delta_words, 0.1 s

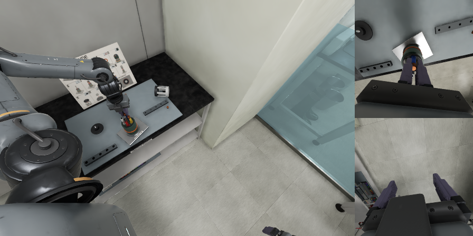R 414 787 -142, 0 100 0, 58 0 -82, 94. L -285 662 423, 0 100 0, 98 0 19, 14. Base. Head 55 59. Camera 1624, 0 86 51, 100 0 0

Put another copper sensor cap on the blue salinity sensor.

L down 1 close 13 B500500500
